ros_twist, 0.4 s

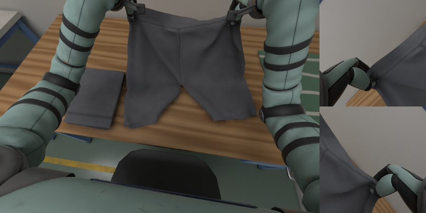R 579 -142 1041, 26 3 -96, 96 10 26, 1, tips 12 37 102, 14 50 104, 3 50 104. L 574 159 1043, 26 0 -97, -97 0 -26, 0, tips 13 -37 102, 15 -50 105, 3 -48 104. Base. Head 8 55. Camera 152 10 1301, 41 8 -91, 14 -99 -2

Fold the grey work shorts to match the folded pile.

right_twist: {linear: {x: -0.064, y: -0.004, z: 0.146}, angular: {x: 0.00, y: -0.18, z: -0.11}}
right_gripper: {position: 0.000}
right_thumb: {thumb_x: 0.000, thumb_y: 0.000, thumb_z: 0.000}
right_index: {index_x: 0.000, index_y: 0.000, index_z: 0.000}
right_middle: {middle_x: 0.000, middle_y: 0.000, middle_z: 0.000}
left_twist: {linear: {x: -0.052, y: -0.004, z: 0.144}, angular: {x: -0.02, y: -0.17, z: 0.00}}
left_gripper: {position: 0.000}
left_thumb: {thumb_x: 0.000, thumb_y: 0.000, thumb_z: 0.000}
left_index: {index_x: 0.000, index_y: 0.000, index_z: 0.000}
left_middle: {middle_x: 0.000, middle_y: 0.000, middle_z: 0.000}
cmd_vel: {linear: {x: 0.000, y: 0.000}, angular: {z: 0.000}}
head: {pan: 0.00, tilt: 0.00}
